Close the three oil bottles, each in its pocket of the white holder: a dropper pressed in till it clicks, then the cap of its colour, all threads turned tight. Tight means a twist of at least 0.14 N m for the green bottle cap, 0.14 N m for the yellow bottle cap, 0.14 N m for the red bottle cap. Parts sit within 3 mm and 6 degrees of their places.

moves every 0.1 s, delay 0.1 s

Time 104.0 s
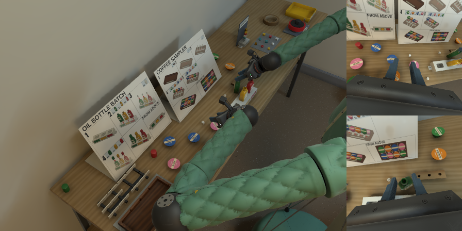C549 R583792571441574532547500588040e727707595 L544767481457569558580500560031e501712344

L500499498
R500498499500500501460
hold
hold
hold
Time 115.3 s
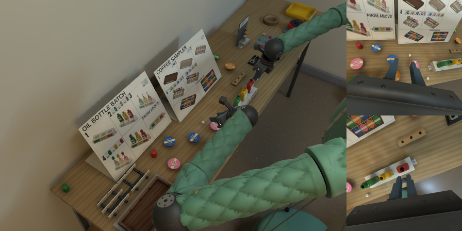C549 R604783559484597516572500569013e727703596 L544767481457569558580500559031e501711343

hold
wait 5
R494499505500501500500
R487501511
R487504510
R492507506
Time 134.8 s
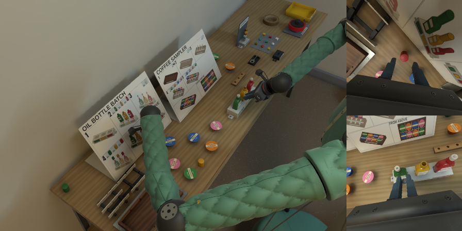C549 R588788534446576536556500583013e715730589 L477801465500600500503500600044e504720343

R514483529500505500500
R509489518501503500500
R504494508
hold
hold
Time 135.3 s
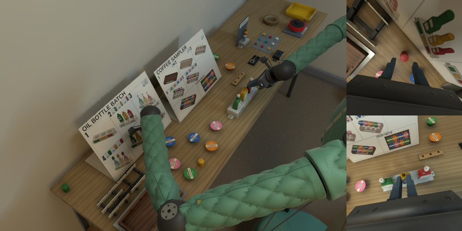C549 R594782546449576540561500579013e725716593 L477801465500600500503500600044e504720343

hold
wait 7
R501498498
hold
R497499501
R489500506
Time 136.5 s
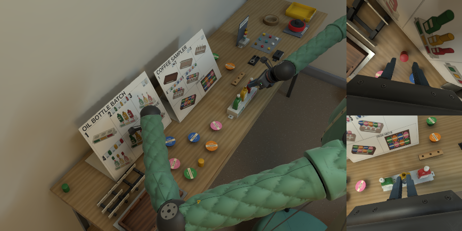C549 R594781546449576540561500579013e725716593 L477801465500600500503500600044e504720343

R486501508499500500500
R489504506
R494507503
R498506500
R500505498
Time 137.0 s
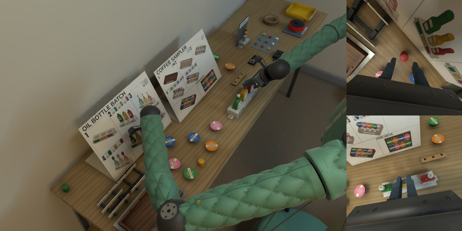C549 R588784549449577539561500579013e722718593 L477801465500600500503500600044e504720343

R501506498
R501507499
R500508499
R500508498
hold
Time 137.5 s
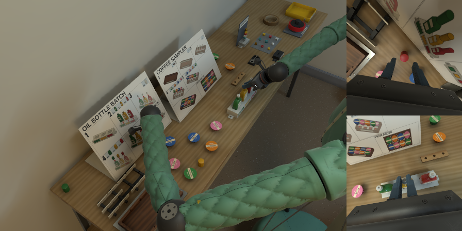C549 R588787549448576539561500579013e722720592 L477801464500600500503500600044e504720343

R501505499
R501500499499500499500
R500495499
R500491499
R501489498
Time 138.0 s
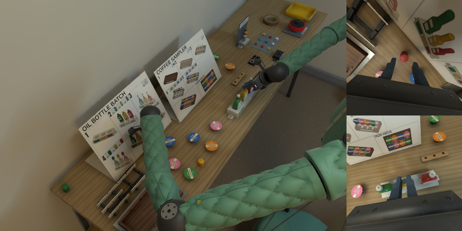C549 R588787549449576539561500579013e721720592 L477802465500600500503500600044e504720344

R501491498
R501494498
hold
R500498499
R500498499
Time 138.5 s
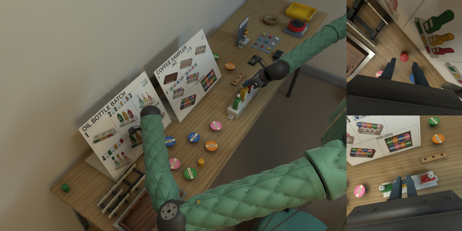C549 R588784549449576539561500579013e722718593 L477801464500600500503500600044e504720343

hold
hold
hold
hold
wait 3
R501502499 L500510499e500503508
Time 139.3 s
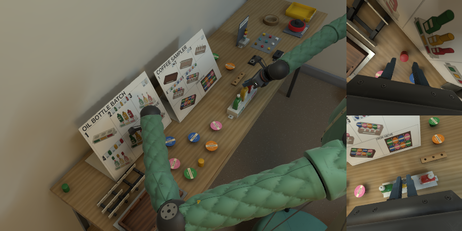C549 R588784549449576539561500579013e722718593 L477801465500600500503500600044e504720343

R501506499 L500522499
R500506498 L500526498
R500504498 L500523498
L499514499
R501500499500500500519 L500507499500500500460
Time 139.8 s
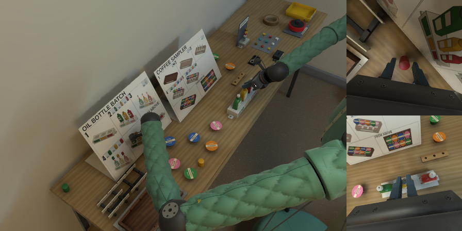C549 R588787549449577539561500579013e721720592 L476813464500600500503500600044e505723345

L501501499500500500460
L501500498500500500464
hold
R500497499 L500497499501499500500
R500489499 L501488499501495500500
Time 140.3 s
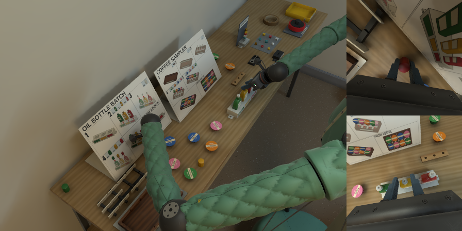C549 R588787549449577539561500579032e722719592 L476814464500600500503500600026e506724346

R501480500500500499500 L502477500500490500500
R504475508497500495500 L510466506500476500500
R508474519493499491512 L520462514500463500500
R511477533492499490500 L530467523500460500500e499503519
R514484543493499490500 L538475529500462500500
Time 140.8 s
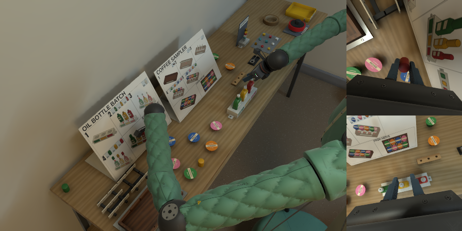C549 R590778554454582535561500580032e724711595 L480801468500600501468499595026e505723345

R515491548493499492500 L542483532499466500500
R515494549493499492500 L544489533500467499500
R514494549494499491500 L543491533500466500500
R514495548494499491500 L543492532500466500500
R515496548494500491500 L543492532500466500500
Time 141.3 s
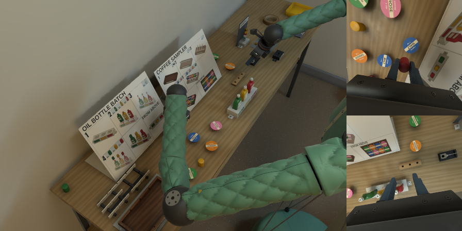C549 R597773580469592523559500581044e733692597 L503792486500600500416500554026e507730359

R515495548494500491500 L543491531500466500500e511519539
R515495548494499491500 L543491532501466500500e513519541
R515495548494499491500 L543491532501466500500e516521542
R515494548494499491500 L543492532500466500500e519522544
R515494548494499491500 L544491533500465500500e522522546
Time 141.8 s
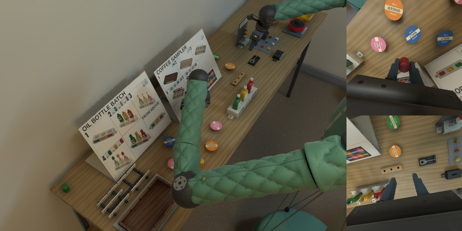C549 R606771610486599509558500582044e736686597 L528788506500600500401500486026e514741378

R514495543494499492500 L543491533500466500500e525521545
R512495537495500492500 L544491533501466500500e528521546
R509496526497500494500 L544491532501466500500e523511546
R505497513 L543491532500466500500e516499546
R502497505 L544490533500465500500e512491548
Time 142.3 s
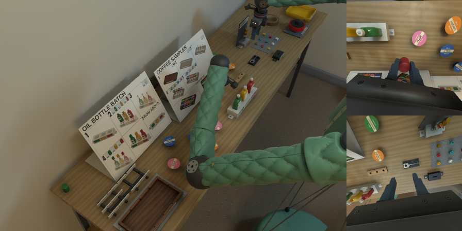C549 R611770629499600500557501582044e733687598 L549784523500600500425500434026e526751400

R501497500501500499500 L544491532501465500500e511487547
L544490532501466500500e517491546
R500498498500500500500 L544490533501466500500e521492547
L543491532501468500500e523492546
L543492532500470500500e528496545
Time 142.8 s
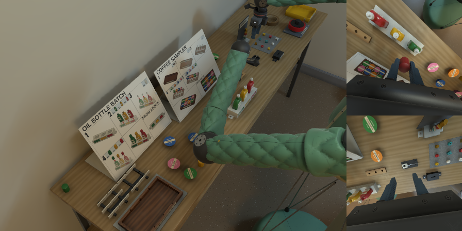C549 R612770631500600500557500582044e732688598 L573780542500600500481500402026e533747424

L544494533500469499500e528492545
L542497531501468500500e531495541
L531502523501468500500e533506529
L520508513501469500500e531515517
L508506504501481500500e518510509
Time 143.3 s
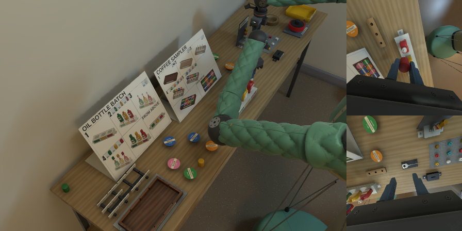C549 R612770631500600500557500582044e732687598 L595779559500600499539499408026e548746443

L503501500501494500500
hold
L500498498500500500500
hold
L501498499
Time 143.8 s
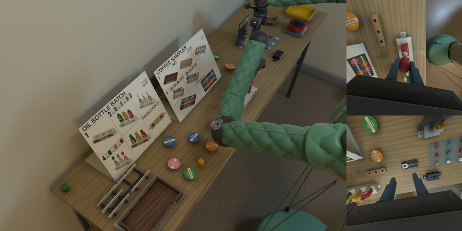C549 R612770631500600500557500582044e732688598 L597781561500600500555500416026e552749444

hold
hold
hold
L506501503500496500500
L511505506500492500500
L510511504500491501500
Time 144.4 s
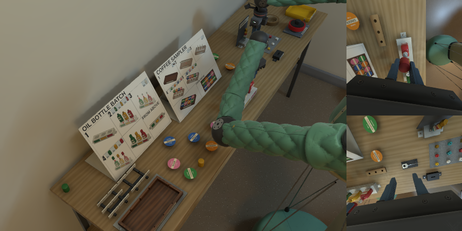C549 R612770631500600500557500582044e732688598 L598781562500600500556500417026e553749445

L504514501500492501500
L501512499
L500507498
L500503498
L500500499501503500500
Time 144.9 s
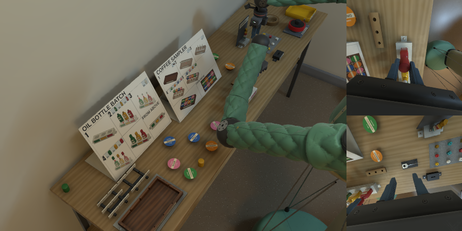C549 R612770631500600500557500582044e732688598 L600788563499600500565500424026e557753445

L501499499501521500500e493487507
L501499499500541500500
L500499499500550499500e484474510
L500500499500551499500
L500500499500552500500
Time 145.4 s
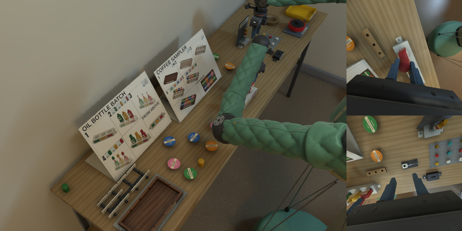C549 R612770631500600500557500582044e732688598 L600788563500600500520500402026e551746447

L501499499500552500500e489476511
L500499499500552500500
L500500499500552500500
L500500499501550500500e493478509
L501500499501550500500
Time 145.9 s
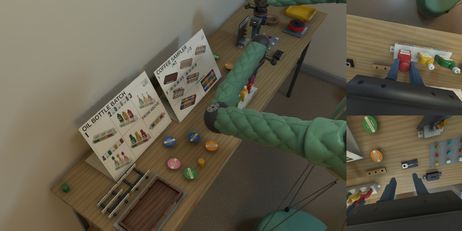C549 R612770631500600500557500582044e732688598 L600788563500600499429499429026e543733450

L501500499500551500500
L501499499500552500500
L501500499500551500500e498481509
L501500499501551500500
L501500499501552500500
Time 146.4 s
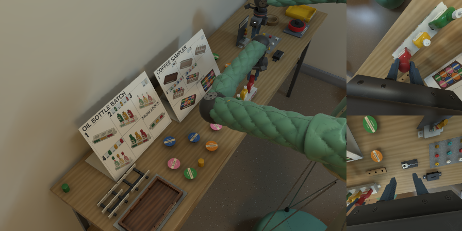C549 R612770631500600500557500582044e732688598 L600788563500600500401500517026e539722453

L501500499500552500500
L501500499500551500500e501484510
L501500499500552500500
L501500499500551500500
L501500499501551500500
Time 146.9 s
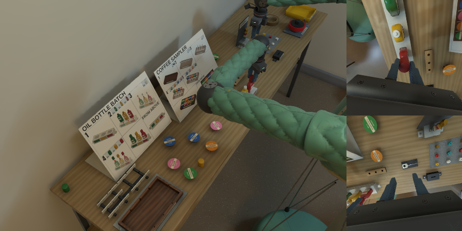C549 R612770631500600500557500582044e732688598 L600788563500600499459500591026e536712456

L501500498501551500500e503488508
L501500499501551500500
L501499499500551500500
L501499499500552500500
L501499499501552500500e504491507
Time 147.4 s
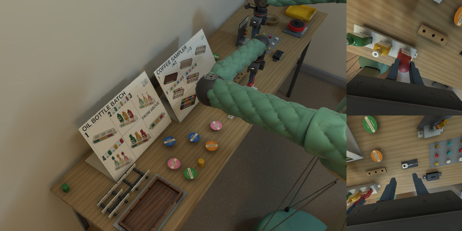C549 R612770631500600500557500582044e732688598 L600789563500600500543500590026e535705458

L501499499501552500500
L501499499501551500500
L501499499501549500500e505494507
L501499499500541500500
L501499499500530500510
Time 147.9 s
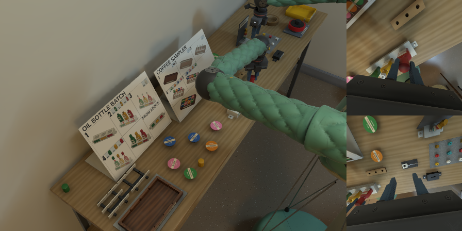C549 R612770631500600500557500582044e732688598 L600789563500600500600500506026e535699460

L501499499501516499500
L500499498501505499500
L500499498500501500500
hold
hold
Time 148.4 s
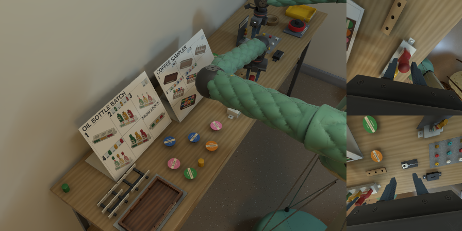C549 R612770631500600500557500582044e732688598 L600789563500600500597500477036e535698460

hold
hold
L500498498
L500498497
hold
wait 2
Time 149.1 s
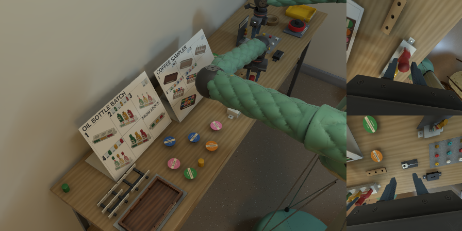C549 R612770631500600500557500582044e732688598 L600789563500600500597500477036e535698460

L500498499500478500500
L500498499500457500500e505511501
L500499498500450500500
L501499498501448500500e505512501
L501499498501449500500
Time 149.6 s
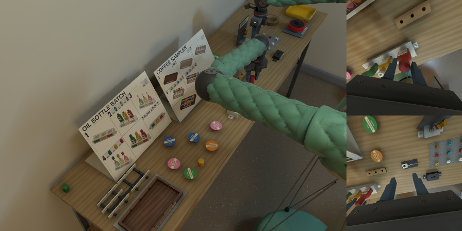C549 R612770631500600500557500582044e732688598 L600789563500600500596500528036e535700459

L501498499500448500500
L500498499499449500500
L500498499500448500500e507513502
L500499498500448501500
L501499498500448501500
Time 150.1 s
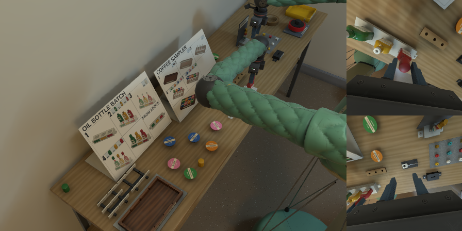C549 R612770631500600500557500582044e732688598 L600789563500600500522500598036e535706457

L501499499500449500500
L500498499500449500500e508516500
L500498498500448500500
L500498498500448500500
L501499498500449500500e509518500
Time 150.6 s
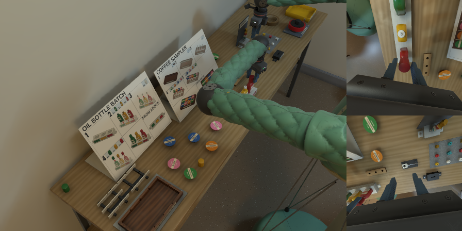C549 R612770631500600500557500582044e732687598 L600789563500600500432500573036e536714454

L501499499500448501500
L501498499500448501500
L501498498500449500500e511519499
L500499498501450500500
L500499499501449500500
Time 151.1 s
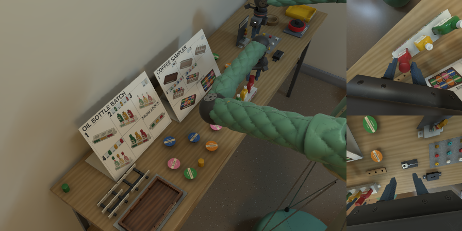C549 R612770631500600500557500582044e732688598 L600789563500600499400500494036e539724452

L501499499500449500500e514520500
L501498499500449500500
L501498499500449500500
L501499498500449500500e516521500
L501499498500448501500
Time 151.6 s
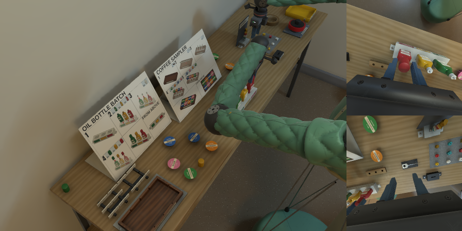C549 R612770631500600500557500582044e732688598 L600789563501600500457500410036e544736449

L500498499500448501500
L500498499500449500500e521521500
L500499498501452500500
L501499498501460501500
L501499498500470501500e515511503
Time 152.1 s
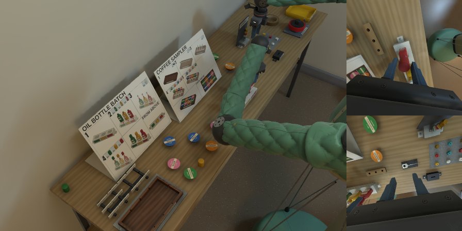C549 R612770631500600500557500582044e732688598 L600789563500600500548500412036e553748446

L500498499500483500500
L500499499
hold
L501498498500501500464
hold
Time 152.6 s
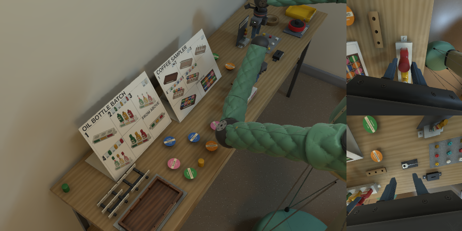C549 R612770631500600500557500582044e732688598 L600789563500600500565500424036e556752445

L500498499
hold
hold
hold
L501498499500521501500
L501498499501543501500e486477510
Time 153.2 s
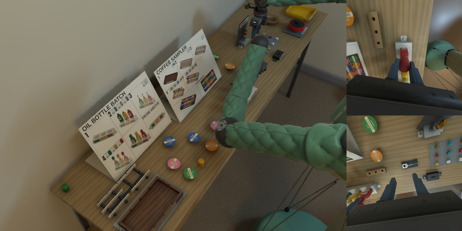C549 R612770631500600500557500582044e732688598 L600789563500600500565499424026e556752445

L500499498501551500500
L500499498500551499500
L500498499500551500500e488475511
L500499499500551500500
L500498499500551500500
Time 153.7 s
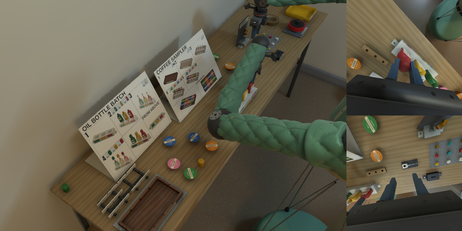C549 R612770631500600500557500582044e732688598 L600789563499600500480500402026e547740448

L501498498500551500500e493477510
L501498498500552500500
L501498499500552499500
L501498499500551499500e496480510
L501498498500552500500
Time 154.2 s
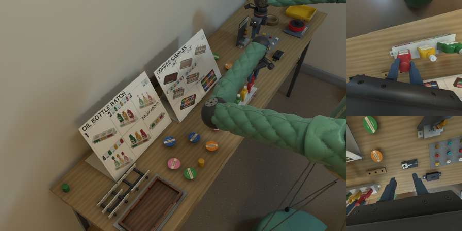C549 R612770631500600500557500582044e732688598 L600789563499600500408500460026e541728450

L501498498500553500500
L501499498499552500500e500482510
L501499499499550499500
L501498498499552499500
L501498498500551500500e502486509
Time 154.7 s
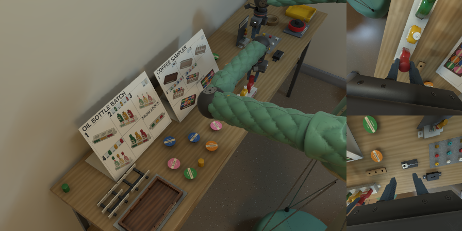C549 R612770631500600500557500582044e732687598 L600789563499600500416499554026e537717454

L500498498500551500500
L500498498499551499500
L500498498500551500500e503488509
L501498498500551500500
L501498498500552500500
